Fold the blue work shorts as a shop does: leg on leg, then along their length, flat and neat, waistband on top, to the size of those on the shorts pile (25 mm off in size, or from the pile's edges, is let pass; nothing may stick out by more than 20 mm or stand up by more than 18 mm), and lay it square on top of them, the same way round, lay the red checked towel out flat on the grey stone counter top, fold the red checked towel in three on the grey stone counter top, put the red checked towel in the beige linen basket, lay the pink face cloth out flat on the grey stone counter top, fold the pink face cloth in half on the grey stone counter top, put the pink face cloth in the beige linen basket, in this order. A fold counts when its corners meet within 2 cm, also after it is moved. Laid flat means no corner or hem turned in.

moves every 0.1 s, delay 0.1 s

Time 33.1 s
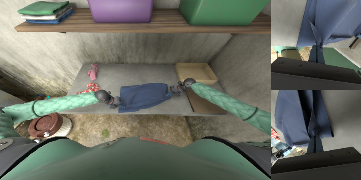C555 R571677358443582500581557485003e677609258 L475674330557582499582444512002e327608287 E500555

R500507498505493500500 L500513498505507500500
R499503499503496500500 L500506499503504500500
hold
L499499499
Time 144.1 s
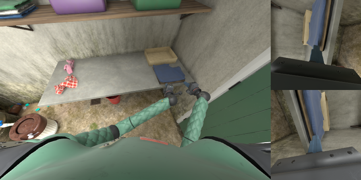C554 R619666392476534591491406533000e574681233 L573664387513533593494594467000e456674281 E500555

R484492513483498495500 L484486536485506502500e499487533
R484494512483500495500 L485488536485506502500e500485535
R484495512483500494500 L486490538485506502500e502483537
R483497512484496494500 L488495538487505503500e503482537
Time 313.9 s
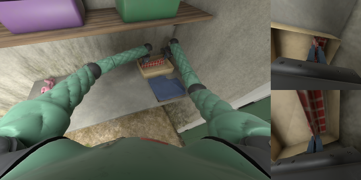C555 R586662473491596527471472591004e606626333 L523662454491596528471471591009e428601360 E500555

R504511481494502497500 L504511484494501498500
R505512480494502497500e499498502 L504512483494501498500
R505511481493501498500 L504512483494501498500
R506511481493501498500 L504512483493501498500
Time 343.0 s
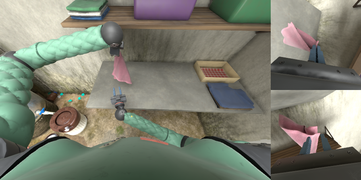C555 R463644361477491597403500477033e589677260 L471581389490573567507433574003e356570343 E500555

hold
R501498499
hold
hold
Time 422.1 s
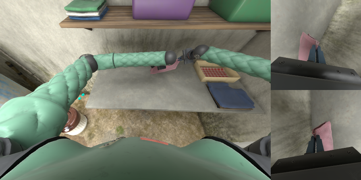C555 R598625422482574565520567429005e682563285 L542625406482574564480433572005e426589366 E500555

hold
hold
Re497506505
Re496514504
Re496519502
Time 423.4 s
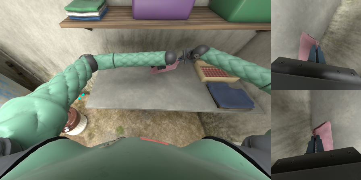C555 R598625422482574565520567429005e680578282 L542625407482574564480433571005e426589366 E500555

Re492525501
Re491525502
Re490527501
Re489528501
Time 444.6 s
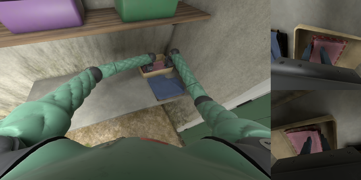C555 R588675452493597524526525407030e617638315 L533674436493597523474476593030e428607357 E500555

R500478495 L500479495
R500476495 L501476494
R500474494 L501474494
R501475494e498496507 L501475494
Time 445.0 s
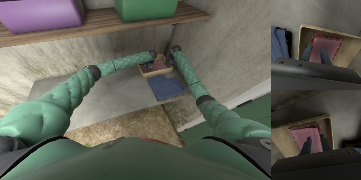C555 R588666450493597524526525407030e620636315 L533665434493597523474476593030e427604359 E500555

R501476494 L501477494e503491504
R500481495 L500482495
L500489497
R499496499
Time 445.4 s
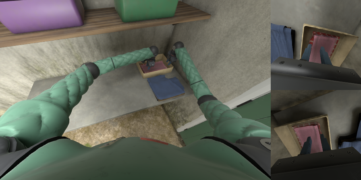C555 R589657448493597524526525407030e621635315 L534657433493597523474476593030e425600360 E500555

hold
hold
R499494494501500500500 L498494494502500500500
R498489489503500501500 L497489488504500500500
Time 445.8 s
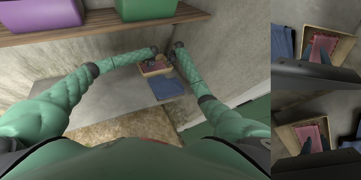C555 R589657448493597524526524407030e621635315 L534657433493597523474476593030e425600360 E500555

R498484483505499502500 L495484481505499501500
R498482478507499502503 L495481477506499502503
R497480476507499502500 L495480474507499502500
R496482476506498502500 L493482475507499502504
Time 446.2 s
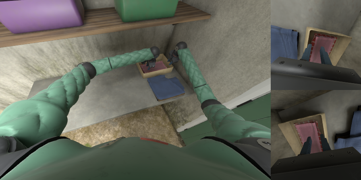C555 R589651442491595531526532409030e626637308 L532651425492595530473469591030e420599360 E500555

R496483476507498502500 L492484475507499502500
R496484476507499502500 L493485474507498502500e493495501
R495486473506500502500e505510480 L492486472506499503500e493496501
R494486472506500502503e504510479 L492486471505500502500e493498499
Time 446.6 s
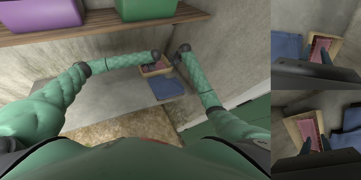C555 R587643430488590541527543414033e632640298 L529644414488590542473457586034e414598360 E500555

R493488472505499502500e505509480 L491488471505500502503
R493487472505499502500e505508480 L490488471505499502500
R493488471505500502500 L490489471505499502500
R493489472505500502500 L490489472505500502500
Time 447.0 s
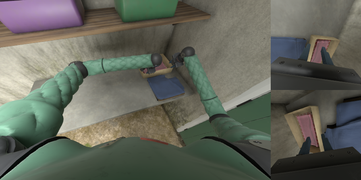C555 R584638419485586548526551418036e635645288 L525639402485586549474449582037e409597360 E500555

R491490471505500502500 L490490471504500502500
R491490471504500502503 L489491471504500502500
R491491470504500501500e502508480 L489491471505500501500
R490492470505500501500e500509478 L489492471505500501503e494497499
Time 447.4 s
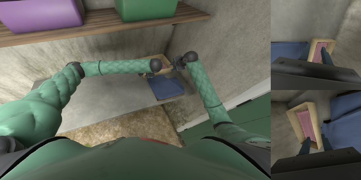C555 R581635408483583554525556421036e638647277 L521635391483583554475444579037e405597359 E500555

R489493471505500502500 L488493471504500502500e495483505
R490494472504500502500 L488494472504500502500e496470510
R492496476503500501500 L490495477503499501500e499467511
R494497483502500500500 L493497484502499501500e501471510
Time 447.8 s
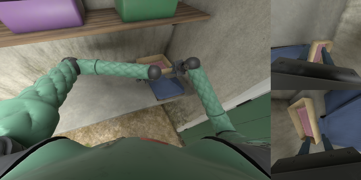C555 R577632395481578560523563426039e639651266 L516632378482577561476437574040e402590361 E500555

R496498491501500500500 L496498492501500501500e502483506
L498499497
hold
hold
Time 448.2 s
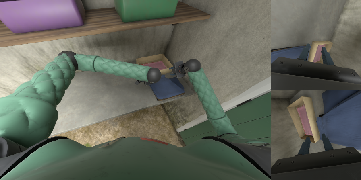C555 R575632392481577561523564427039e639651262 L515632375481576562477435573040e402582364 E500555

hold
hold
hold
hold
hold
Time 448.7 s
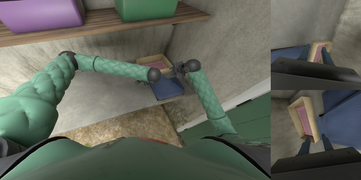C555 R575632392481577561523564427039e640651262 L515632375481577561477436573040e402582364 E500555

hold
hold
hold
hold
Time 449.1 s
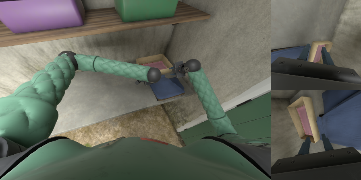C555 R575632392481577561523564427039e639651262 L515632375481577561477436573040e402582364 E500555

hold
hold
hold
hold
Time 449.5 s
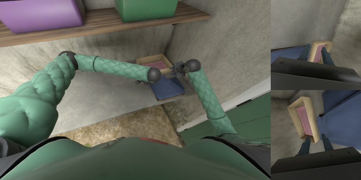C555 R575632392481577561523564427039e639651262 L515632375481577561477436573040e402582364 E500555

done
